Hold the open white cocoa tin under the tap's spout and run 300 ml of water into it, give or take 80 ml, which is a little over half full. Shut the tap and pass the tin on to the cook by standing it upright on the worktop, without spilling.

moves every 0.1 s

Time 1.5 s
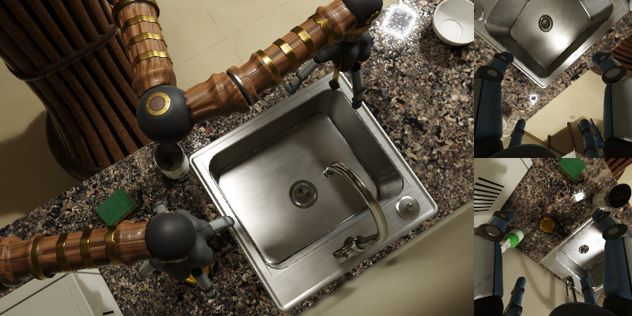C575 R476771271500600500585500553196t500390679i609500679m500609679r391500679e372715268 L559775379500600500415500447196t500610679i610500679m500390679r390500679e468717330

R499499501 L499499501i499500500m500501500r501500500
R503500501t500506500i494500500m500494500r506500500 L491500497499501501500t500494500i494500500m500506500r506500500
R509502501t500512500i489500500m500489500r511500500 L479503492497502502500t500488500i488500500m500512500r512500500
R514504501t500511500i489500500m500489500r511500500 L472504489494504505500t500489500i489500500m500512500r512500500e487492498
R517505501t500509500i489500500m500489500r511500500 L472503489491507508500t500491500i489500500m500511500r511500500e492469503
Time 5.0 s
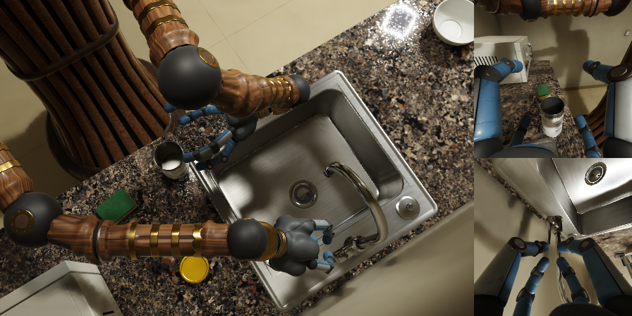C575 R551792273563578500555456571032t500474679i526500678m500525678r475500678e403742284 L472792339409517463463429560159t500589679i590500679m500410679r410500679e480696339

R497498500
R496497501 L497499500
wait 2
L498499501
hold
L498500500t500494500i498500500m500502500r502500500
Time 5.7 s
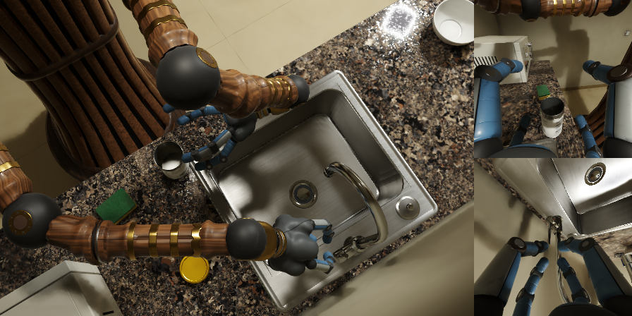C575 R551792273563578500555456571033t500473679i527500679m500526679r474500679e402742284 L472792339409517463463429560159t500589679i590500679m500410679r410500679e480696339

L495509499t500491500i495500500m500505500r505500500
L491522498m500505500r505500500
L489530496t500498500i495500500m500505500r505500500
L488532496499500500500i495500500m500505500r505500500e504529494
L488532497i495500500m500505500r505500500e506528496
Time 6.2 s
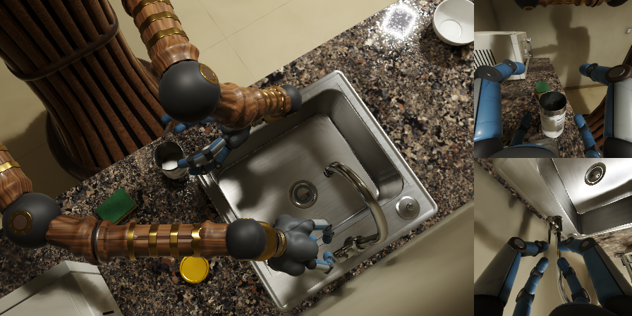C575 R551792273563578500555456571033t500473679i527500679m500526679r474500679e402742284 L468804337408517464463430561146t500582679i584500679m500417679r417500679e480706336

R498498501 L488532497t500499500i495500500m500505500r505500500
L489529497t500497500i495500500m500505500r505500500
L490527497i495500500m500505500r505500500e493529493
L491524497t500497500i495500500m500505500r505500500e491527493
L491521498t500497500i495500500m500505500r505500500e493525495
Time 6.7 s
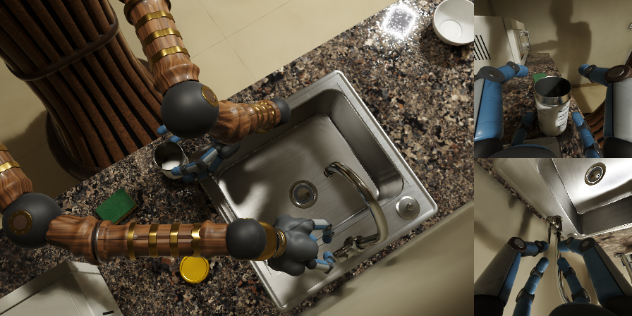C575 R550792273563578500555456571033t500473679i527500679m500526679r474500679e402742284 L463820336408516464463430561136t500579679i576500679m500424679r424500679e478721333

L492517498t500497500i495500500m500505500r505500500e493520496
L493514499t500496500i495500500m500505500r505500500e494517497
L496508500t500496500i495500500m500505500r505500500e495513498
Lt500495500i495500500m500505500r505500500e498505499
Lt500495500i495500500m500505500r505500500
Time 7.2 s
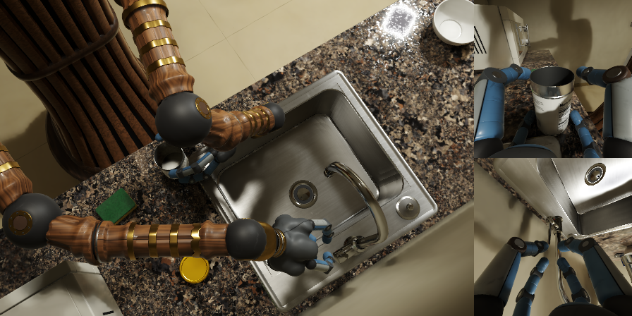C575 R550792273563578500555456571033t500473679i527500679m500526679r474500679e402742284 L461827335408517464463430561123t500573679i569500679m500431679r431500679e475728331

L499499500t500495500i495500500m500505500r505500500
Lt500495500i495500500m500505500r505500500
Lt500495500i495500500m500505500r505500500
Lt500495500i495500500m500499500r500499500
Lt500499500i498500500m500502500r502500500
Lt500496500i493501499m499508499r508499499
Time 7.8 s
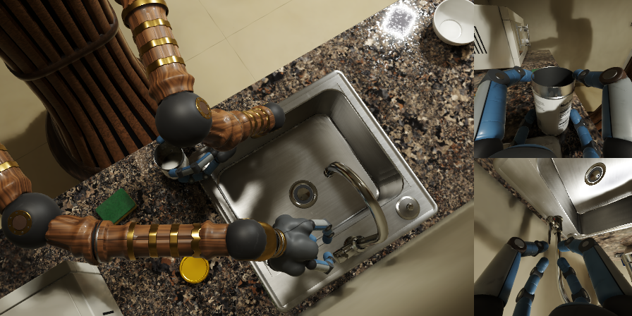C575 R550792273563578500555456571033t500473679i527500679m500526679r474500679e402742284 L461827335408517463463430561112t500566679i564499679m500435679r434500679e475728331

Lt500493499i488501498m499514498r514499498
Lt500491499i485501498m499515498r515499498
Li487502498
Lm497512498r512496498
Li490505498m496511498r511495498
Lm495511498r511494498
hold
L499499501
Li490506498m494511498r511493498
hold
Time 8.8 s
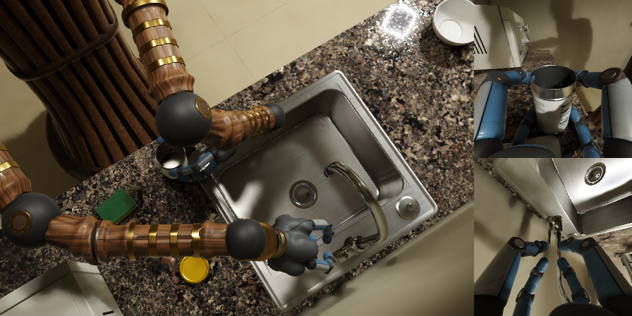C575 R550792273563578500555456571033t500473679i527500679m500526679r474500679e402742284 L461827335408517463463430561105t500564679i560498678m502439679r439502679e475728331

L499499501i490507498r511492498
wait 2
L503488501i490508498m492511498r511492498
L510476500
L520471500500500500500e511478505
L530471501500499501500i491509498r511491498e524477511
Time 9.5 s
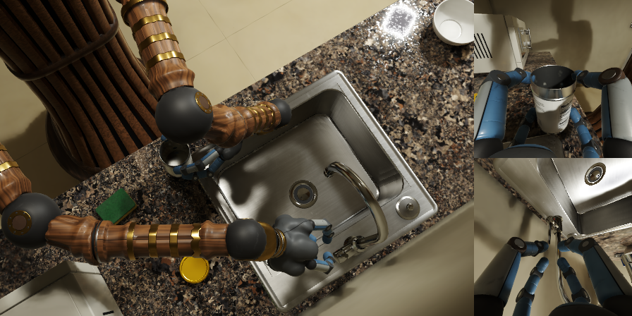C575 R550792273563578500555456571033t500473679i527500679m500526679r474500679e402742284 L466819335409517463462430561105t500564679i560498678m502439679r439502679e477721332

L542480502500495501500e537485517
L550492503500491500500e544495521
L553500504500490500500e545502523
L553505505499489500500m491511498e543508524
L552507504499489500500e541513525
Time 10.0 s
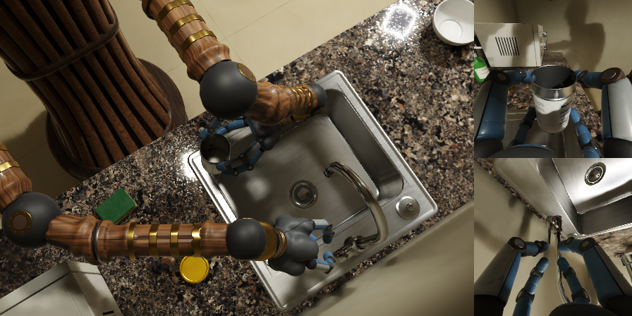C575 R551792273563578500555456571033t500473679i527500679m500526679r474500679e402742284 L493815336415517450454430554106t500564679i560499678m502439679r439502679e499718343

L551507502500489499500e537511525
L551507499500488499500e535511526
R498500500500500499500 L551506497500488499500e531512525
R503507498500500497500 L551505493500488499500e526511523
R509516496500500495500 L550504489500488499500e523513521
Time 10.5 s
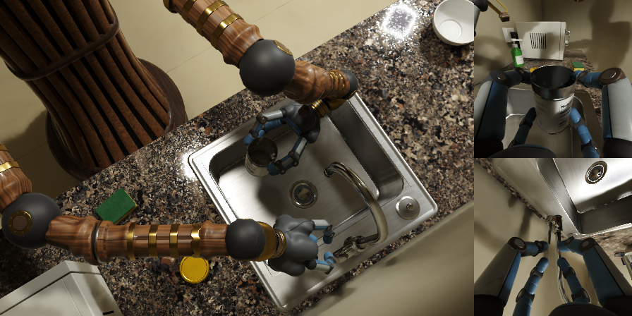C575 R551793273564577500554455571033t500473679i527500679m500526679r474500679e402743284 L523819335427517434444430544106t500564679i560499678m502439679r439502679e516723357

R515522495500500493500 L547504487500488499500e520510520
R518525495500501491500 L544503485500489499500e519512519
R519525496500501491500 L539501484499491500500
R518521497499500492500 L535500483499494499500
R517518500499500494500 L530501483500496499500
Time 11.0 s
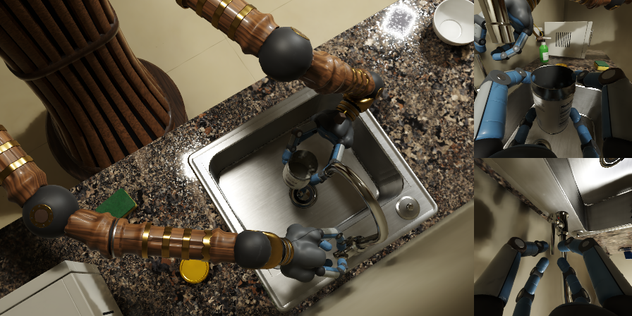C575 R562806270574568500548448571033t500473679i527500679m500526679r474500679e407754290 L548821326437517424438430535106t500564679i560499678m502439679r439502679e525729366

R515514500 L526500484
R512511501 L521499485
R509508502 L517499488
R504503502 L508498493
L500499497
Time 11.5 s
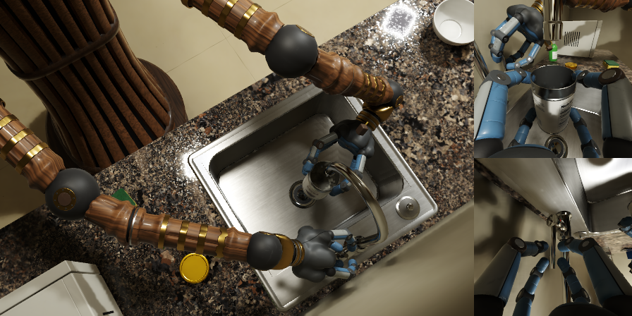C575 R570813270575566500546447571033t500473679i527500679m500526679r474500679e415756299 L560821320439517423438430534106t500564679i560499678m502439679r439502679e528735371

R496498500
hold
hold
hold
R498497502
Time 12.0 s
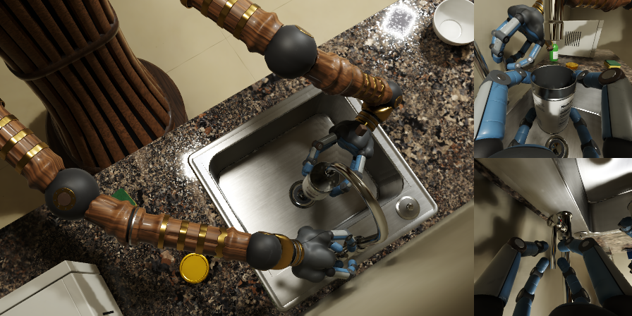C575 R570813269575566500547447571033t500473679i527500679m500526679r474500679e415756299 L560821320439517422437430534106t500564679i560499678m502439679r439502679e528735370

R497497502
hold
hold
R497498502
hold
Rt500505500i496500500m500496500r504500500
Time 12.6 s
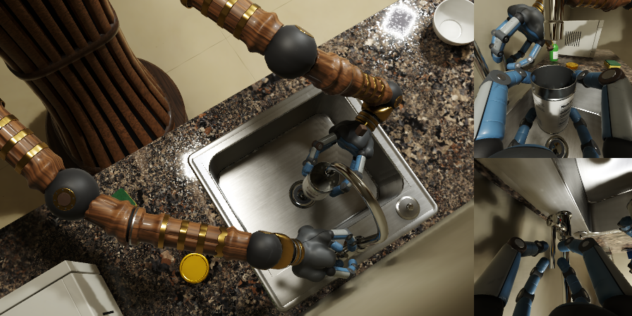C575 R570812270575566500547447571033t500474679i527500679m500526679r474500679e415756299 L560821319439517422437430534106t500564679i560499678m502439679r439502679e528734370

hold
Rt500505500i495500500m500495500r505500500
Rt500505500i495500500m500495500r505500500
Rt500505500i495500500m500495500r505500500
Rt500505500i495500500m500495500r505500500
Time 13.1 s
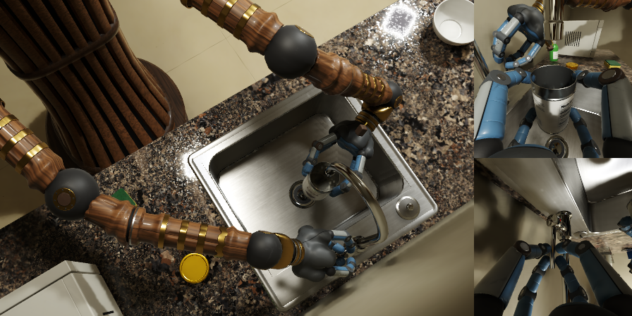C575 R570812270575566500547447571020t500481679i521500679m500520679r480500679e415756299 L560821319439517422437430534106t500564679i560499678m502439679r439502679e528735370

Rt500500499i495500500m500495500r505500500
Rt500499500i495500500m500495500r505500500
R497498502i500500499m500494500r505500500
Rm500494500r501500500
Ri501500499m500494499
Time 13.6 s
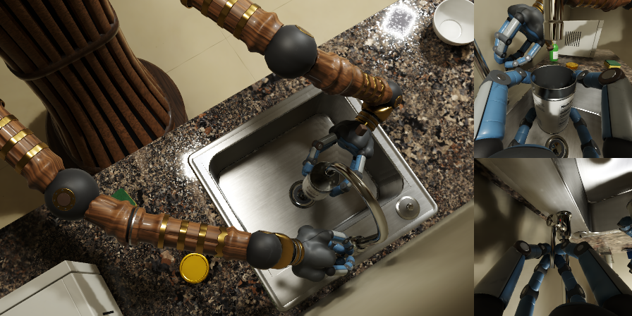C575 R570812270575566500547447571013t500481679i518500679m500513680r484500680e415756299 L560821320439517422437430534106t500564679i560499678m502439679r439502679e528735370

Rt500504498i494500498m500495497r507500497
Rt500510494i485500493m500487491r516500491
Rt500515491i478500488m500480486r523500486
Rt500515491i479499487m500478485r523500485
R495497502i480499488
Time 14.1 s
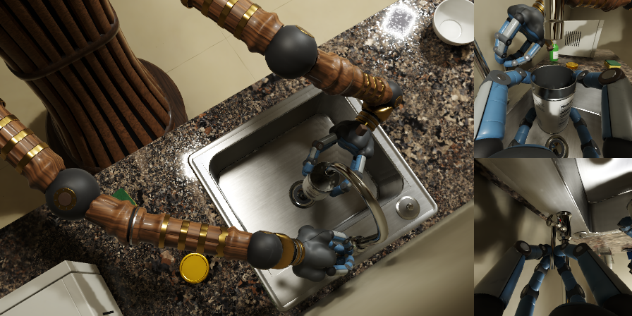C575 R570813270575566500547447571009t500483678i515501678m500511678r487500679e415756299 L560822320439517422437430534106t500564679i560499678m502439679r439502679e528734370

Rt500514493
Ri481498488
Rm499479486
hold
L498498501
hold
R494497503497498499500
R492497507491492499500t500513492i480497488r522500486
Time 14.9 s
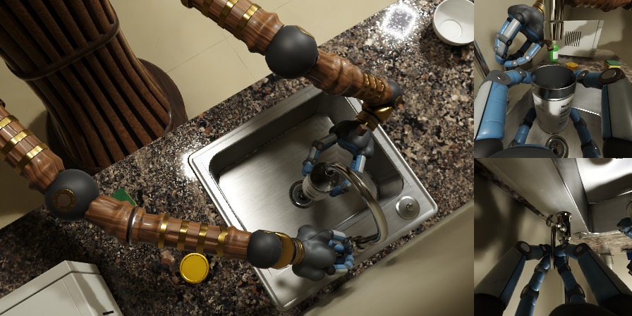C575 R570813270575566499546448571009t500483678i514501677m500512678r487500679e414757298 L560821320439517422437430534106t500564679i560499678m502439679r439502679e528734370

R490498510487489499500
R490498510486488500500
R491499509486487500500i481495488r522502486
R491499509486487500500e497499497
R490499510486487500500
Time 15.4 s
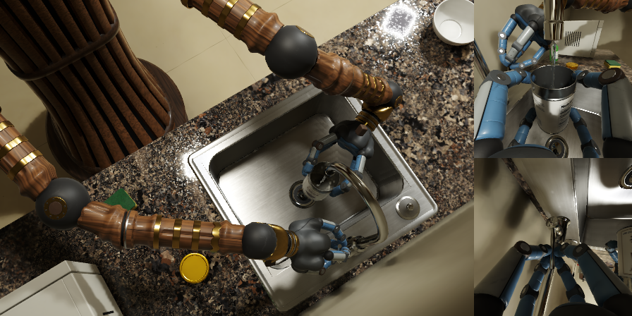C575 R567814275575566499527470591008t500484678i513502677m499511678r487499678e410757294 L560821320439517422437430534106t500564679i560499678m502439679r439502679e528734370

R491499509486487500500
R491500508486487500500
R491500508486487500500i482493489r521504487
R492500507489490500500
hold
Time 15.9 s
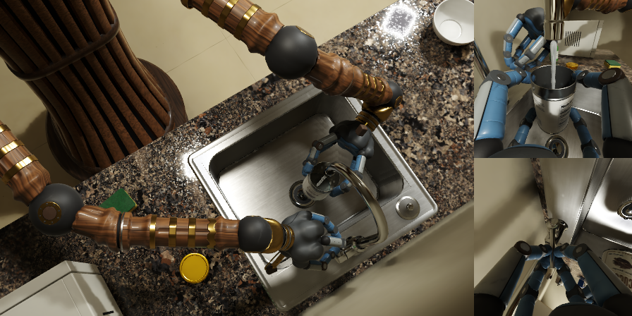C575 R565815278576566499506494600008t500484678i513503677m498511678r487498678e407758291 L560821320439517422437430534106t500564679i560499678m502439679r439502679e528734370

R495497503499498500500t499512493i483491489m503479486r521506487
hold
hold
hold
Rt499512493i483490489m504479486r521507487
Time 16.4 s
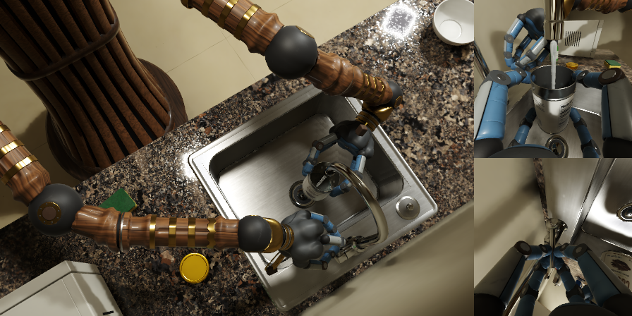C575 R564815278575566499505495600008t500484678i513502677m498511678r487498678e407758291 L560821320439517422437430534106t500564679i560499678m502439679r439502679e528734370

hold
hold
hold
Rt499512493i482489489r521508486
hold
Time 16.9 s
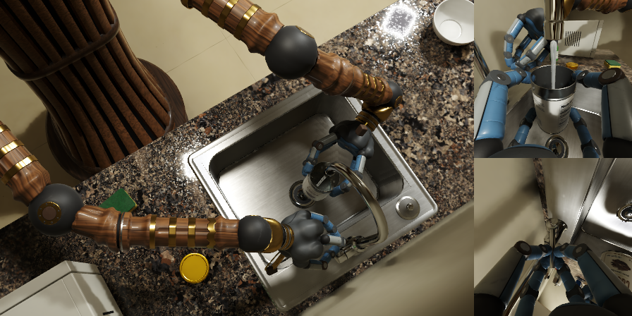C575 R564815278575566499505495600008t500484678i513502677m498511678r487498678e407758291 L560821320439517422437430534106t500564679i560499678m502439679r439502679e528734370

Rt499512493i482488488m504478485
Rt499512493r521508486
Rt499512493m505478485
Rt498512493i483487488
Rt498513493i483488489m505479486r521502487
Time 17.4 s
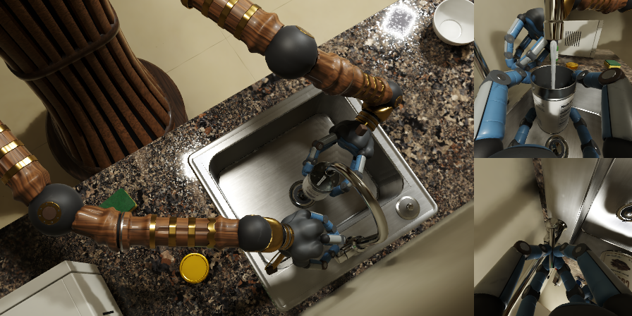C575 R564815279575566500505495600008t500483678i513501677m500511678r488505678e407758291 L560821320439517422437430534106t500564679i560499678m502439679r439502679e528734370

Rt498513493r520499488
Rt498514493i483491489m501481487r520497488
Rt498514492i483492489
Rt498515492r520496487
Rt498515492i483493489m500482488r520495487
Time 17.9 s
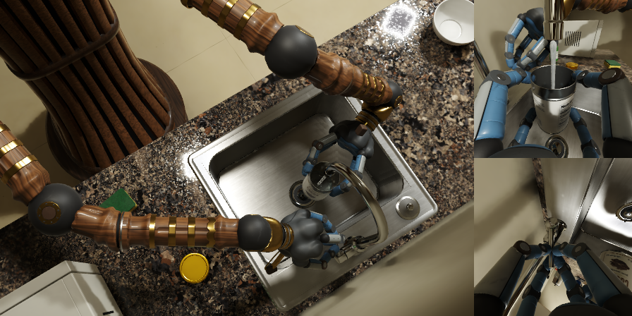C575 R564815279575566500505495600008t500482679i513499677m501510678r488505678e407758291 L560821320439517422437430534106t500564679i560498678m502439679r439502679e528734370

Rt498515492r520494487
Rt498515492i483494489
Rt498515492r520493487
Rt498515492m500483489r520492487
Rt498515492i483495490
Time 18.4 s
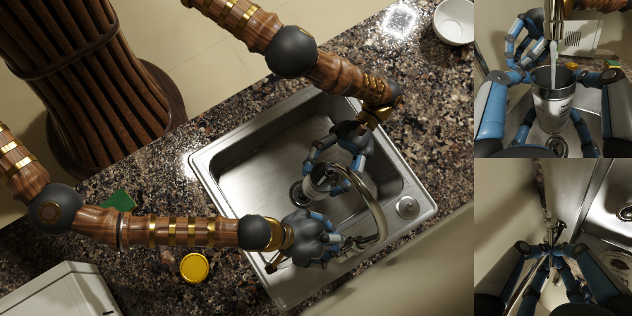C575 R564815279575566500505495600008t500482679i513499677m501510678r488505678e407758291 L560821320439517422437430534106t500564679i560498678m502439679r439502679e528734370

R496497500500500499500t498515492r521491487
Rt498515491
Rt498515491m500484489r521490486
Rt498515492i484496490
Rt498515492m499484490r521489486
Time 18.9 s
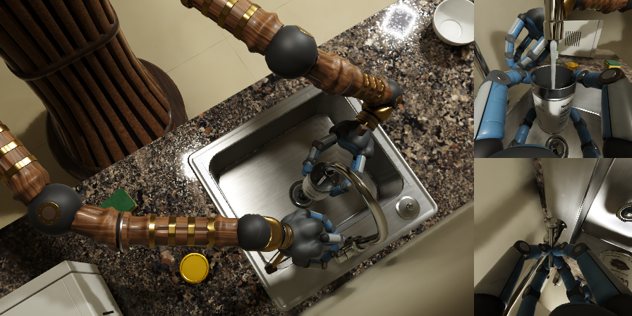C575 R564815279575566499505496600008t500482678i513499677m501510678r488504679e407758291 L560821320439517422437430534106t500564679i560498678m502439679r438502679e528734370

Rt498515491i484497490r521488486
Rt498515491m499485490
Rt498516491r520487486
Rt498516491i484498490
Rt498516491m499486491
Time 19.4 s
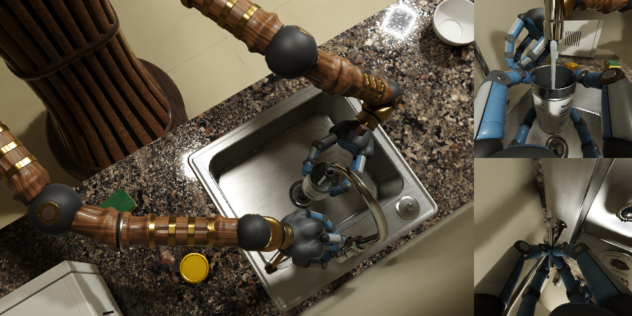C575 R564815279575566499505496600009t500482678i513499677m500510678r488504679e407758291 L560821320439517422437430534106t500564679i560498678m502439679r438502679e528734370

Rt498516491r520486486
Rt498516491
Rt498516491
Rt498516491
Rt498516491r521486486
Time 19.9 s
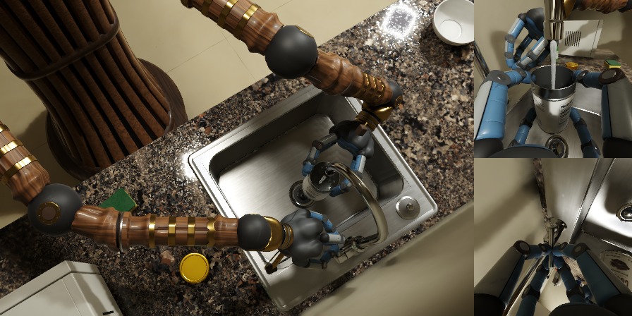C575 R564815279575566499505496600009t500482678i513499677m500510678r488503679e407758291 L560821320439517422437430534106t500564679i560498678m502439679r438502679e528734370

Rt498516491
Rt498516491
R497496499503502500500t498516491i485499491m498486491
R499495496509507499500t498516491
R500493493513511499500t498516491
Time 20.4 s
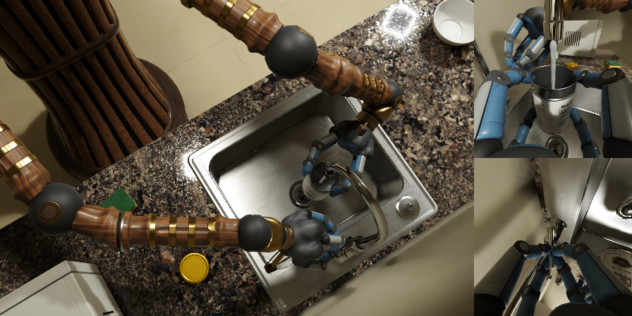C575 R565815278575566500509490599009t500482678i513499677m501510678r488503679e407758292 L560821320439517422437430534106t500564679i560498678m502439679r438502679e528734370

R500493492514513499500t498516491
R501493491515513499500t498516491
R501494491515513499500t498516491m497486491
R502495491515513499500t498517490i483498490m495485490r523494484e512497511
R502495491515513499500t498516491i483497490m495482489r522501485
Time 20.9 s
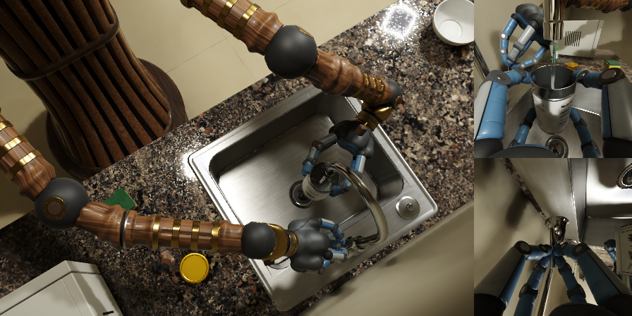C575 R567813274575566500532464588008t500484678i514500677m502512678r488493678e410757294 L560821320439517422437430534106t500564679i560498678m502439679r438502679e528734370

R503495490514513499500t498515491r521502486
R504496490514513499500t498514491
R504497491513512499500t498514492i483496490m494481488 L498498500
R503498492510510499500t499513493r521502487
R501498494506507499500t499512493i482495490m493480488r521503487
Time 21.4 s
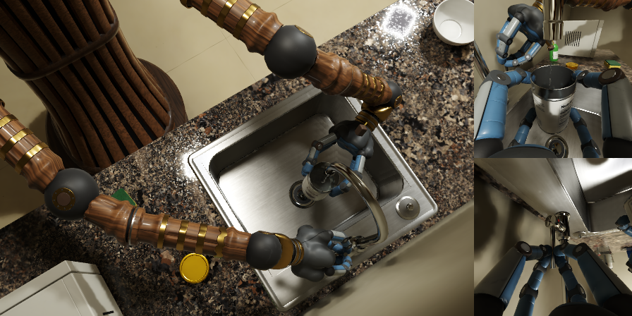C575 R569812270575566501548445568008t500485677i514501678m503512679r488495679e416756299 L559821319439517422437430534106t500564679i560498678m502439679r438502679e528735370

Rt499512492i482495489r521503486
R499498498500502498500t499512492i482494489m492480487r523504484
Rt499512493m491480487r523504485
Rt499512493r521505487
R497499501500500500500
